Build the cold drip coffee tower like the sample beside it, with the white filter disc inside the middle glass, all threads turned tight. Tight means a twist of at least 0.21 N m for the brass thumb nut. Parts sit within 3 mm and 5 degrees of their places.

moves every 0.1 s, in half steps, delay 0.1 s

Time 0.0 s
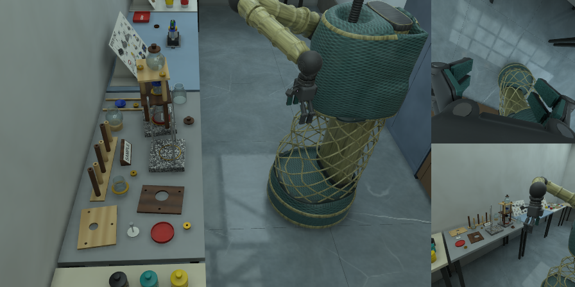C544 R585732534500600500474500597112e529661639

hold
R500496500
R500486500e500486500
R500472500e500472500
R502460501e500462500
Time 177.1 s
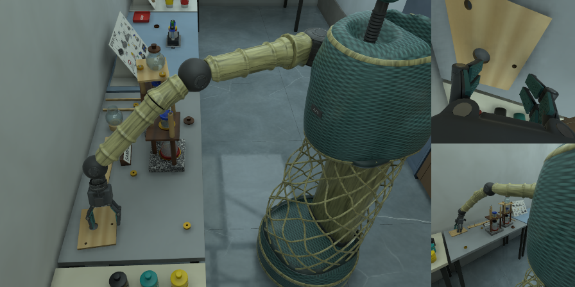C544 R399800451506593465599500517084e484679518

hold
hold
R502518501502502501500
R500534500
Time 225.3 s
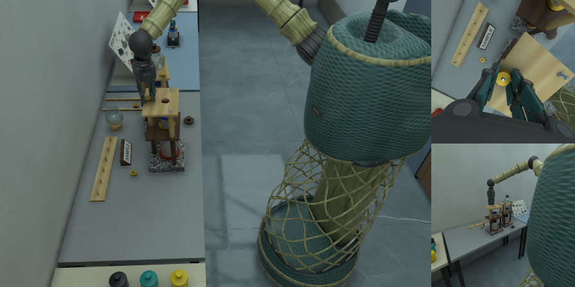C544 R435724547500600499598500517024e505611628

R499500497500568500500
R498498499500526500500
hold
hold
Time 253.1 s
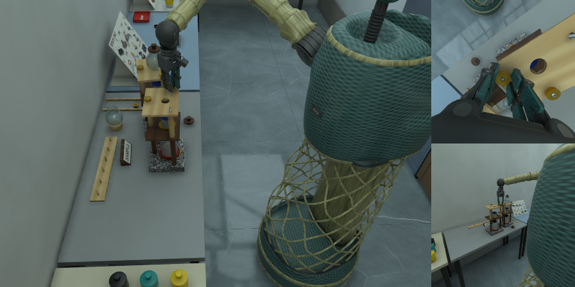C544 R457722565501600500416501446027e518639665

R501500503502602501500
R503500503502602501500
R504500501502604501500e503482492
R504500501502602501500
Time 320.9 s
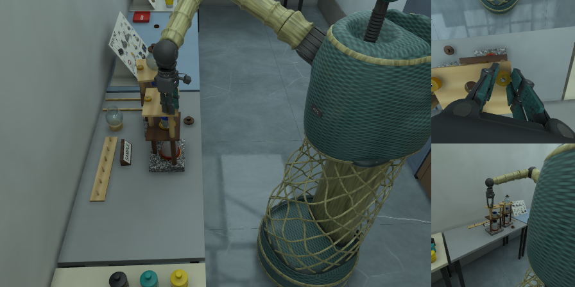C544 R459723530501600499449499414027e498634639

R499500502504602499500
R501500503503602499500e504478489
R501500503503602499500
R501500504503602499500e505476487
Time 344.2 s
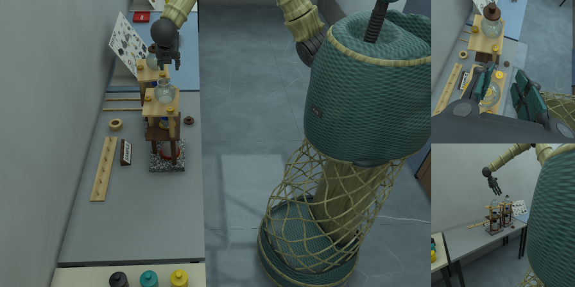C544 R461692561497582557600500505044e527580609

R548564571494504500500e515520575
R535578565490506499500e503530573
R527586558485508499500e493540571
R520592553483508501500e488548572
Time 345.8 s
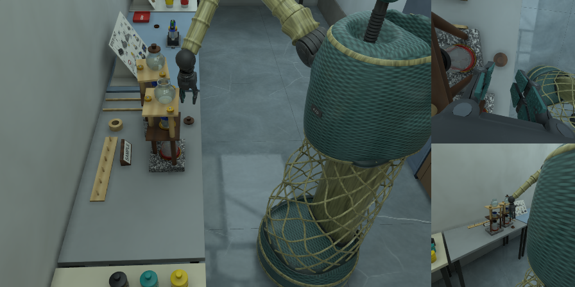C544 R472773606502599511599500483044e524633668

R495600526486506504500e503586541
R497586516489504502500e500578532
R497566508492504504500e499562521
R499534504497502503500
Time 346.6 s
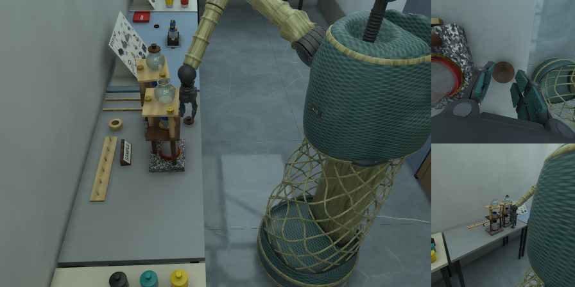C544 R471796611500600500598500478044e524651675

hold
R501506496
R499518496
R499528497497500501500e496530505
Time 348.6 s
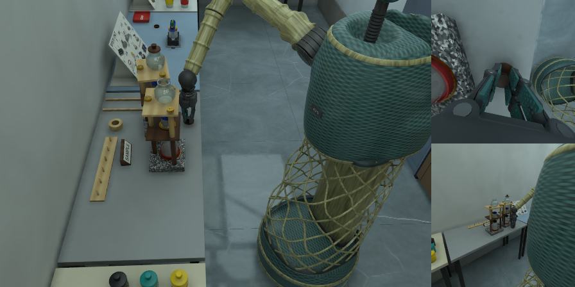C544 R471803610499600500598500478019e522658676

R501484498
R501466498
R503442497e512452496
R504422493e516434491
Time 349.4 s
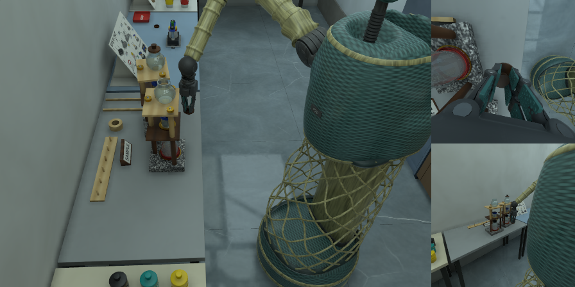C544 R472778606499600499598501478019e528635672

R519416437501500498500e507450479
R519420431e503454478
R518422428e502458475
R518420428e502458475
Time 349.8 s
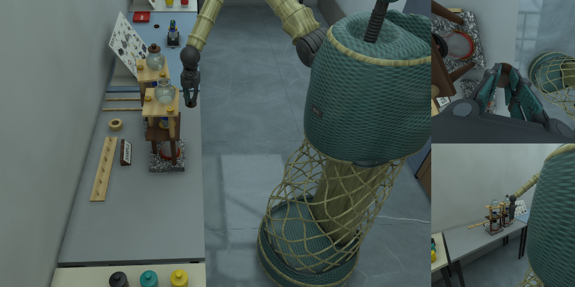C544 R477758590499600500598501478019e530624667

R515418431e504458476
R513414432e505458474
R509414436e507460475
R506412439e507458473
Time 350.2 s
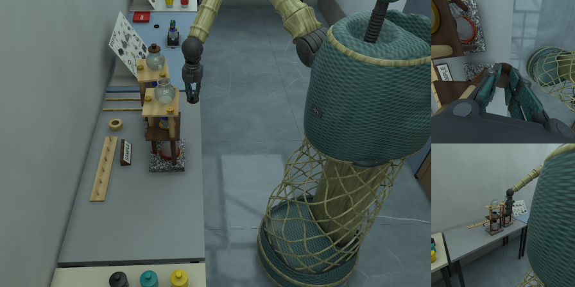C544 R479742578499600500598501478019e531614661

R504410440e509460474
R499408441e509462474
R491408446e507464473
R485408451e507464473
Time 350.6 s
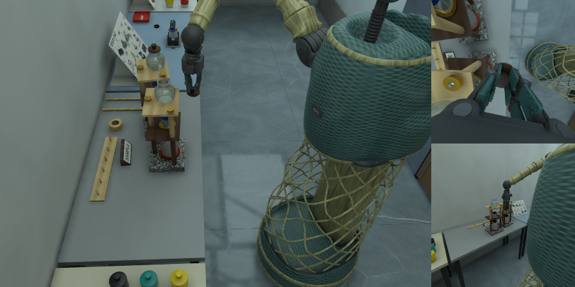C544 R479722565499600500598501478019e533605655

R478406454e507466473
R469406460e505472472
R461406466e503474472
R455408470e500476470
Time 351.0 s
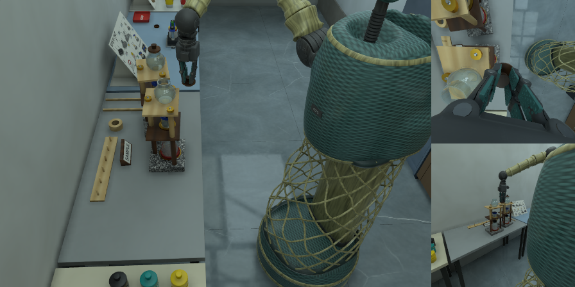C544 R474702556500600500598500478019e534598649

R448412474e495476466
R441418474e489480465
R440440477e481486464
R443464483e476492464
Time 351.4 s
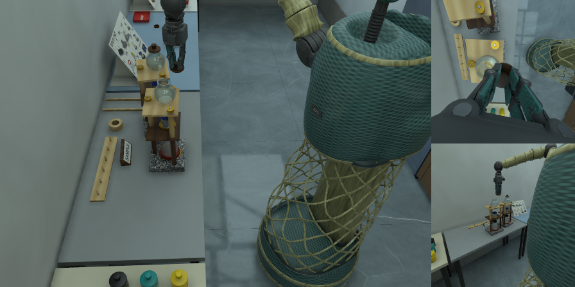C544 R461682550500600500598500478019e532593641

R454504486e472502471
R465536492e469510479
R479556495e473514487
R491560497e477516492
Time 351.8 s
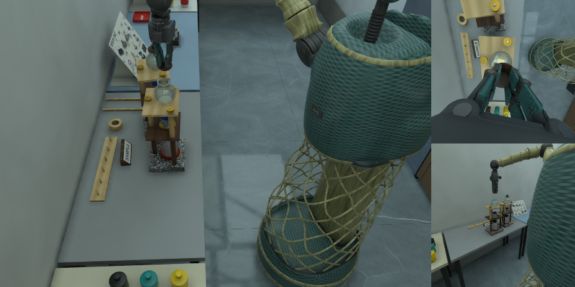C544 R453686548500600500598500478019e526595636

R498540499
hold
hold
hold
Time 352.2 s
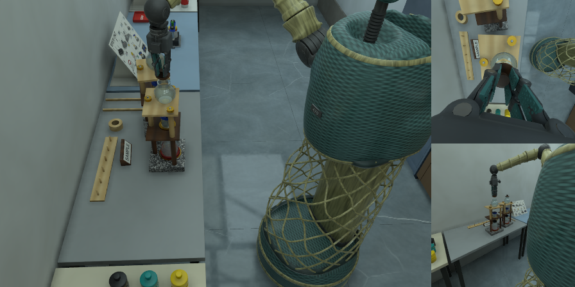C544 R452693548500600500598500478019e524596636

hold
hold
R503514499
R503526499
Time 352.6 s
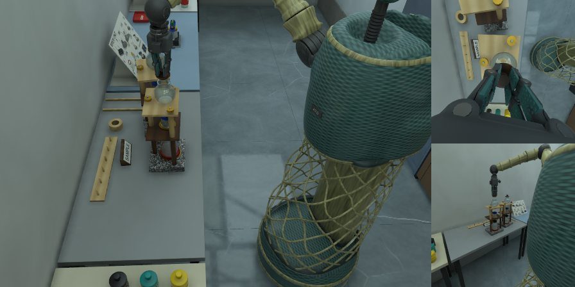C544 R452693548500600500598500478019e524596636

R503528499
R501524498
R501518498e491508501
R500510500
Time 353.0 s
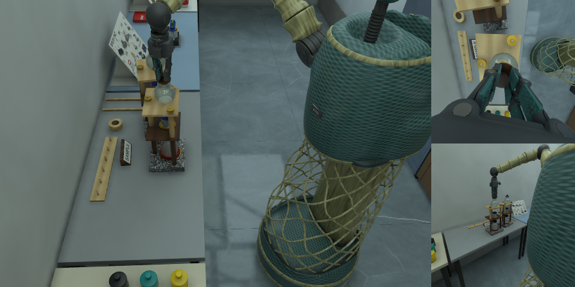C544 R452699548500600500598500478019e522597635

R500504500
hold
hold
R503500499
R504500499500500500520
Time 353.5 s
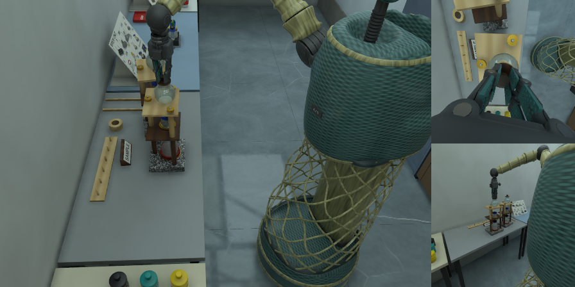C544 R452700548500600500598500478019e522598635

hold
hold
hold
hold
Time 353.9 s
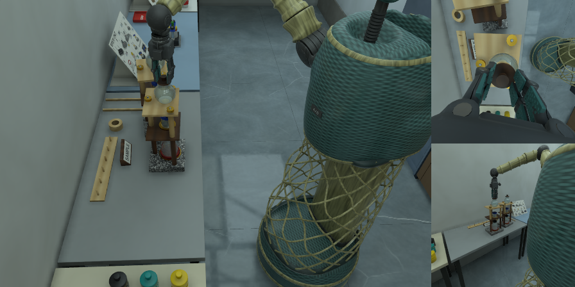C544 R453700548500600500598500478039e522598635

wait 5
R503472499
R503446497500500500531e518486504
R510434482e516482495
R521436463e515476482
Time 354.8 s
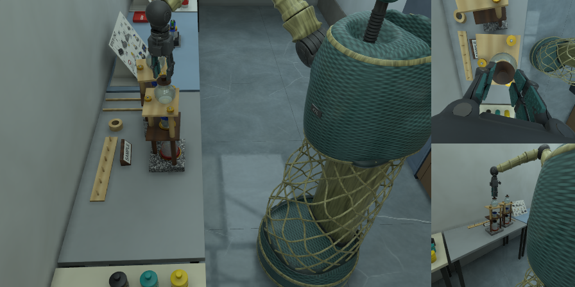C544 R453693547500600500598500478042e525595636

R530444443e512468466
R540450427e507464454
R542458419e505464449
R541466423e505468449
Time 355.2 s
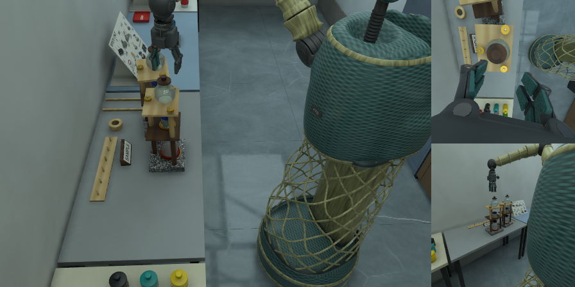C544 R461680532499600500598501478070e527587627

R534476438e503476459
R523484457e501486471
R512492479
R504498493
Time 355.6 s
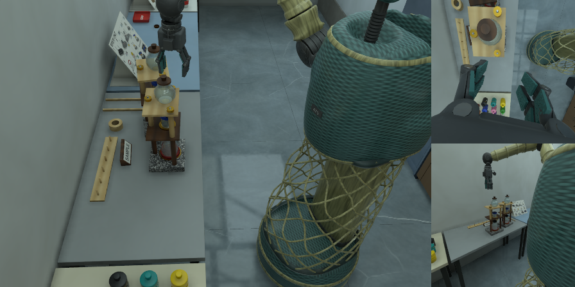C544 R466676523500600500598501478070e528583620

hold
hold
hold
hold
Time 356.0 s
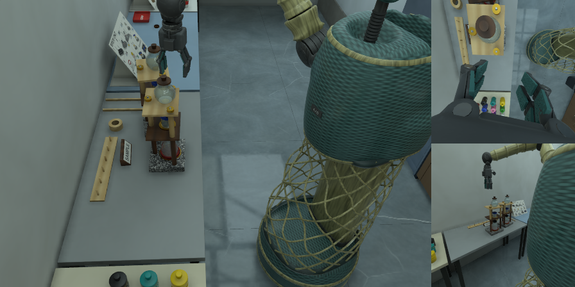C544 R466676522500600500598500478070e528584620

hold
hold
hold
hold
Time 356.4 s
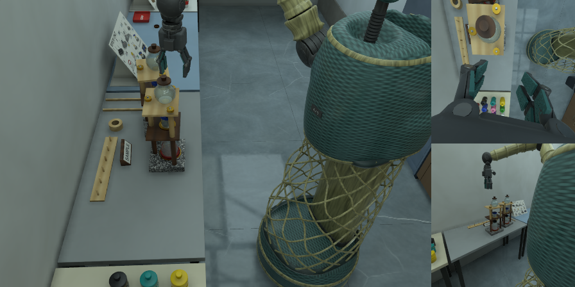C544 R466676522500600500598500478070e528584620

hold
hold
hold
hold
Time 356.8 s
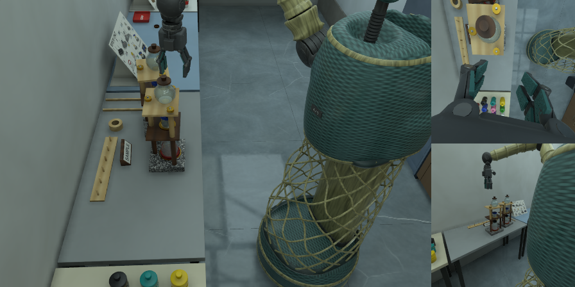C544 R466676522500600500598500478070e528584620

done
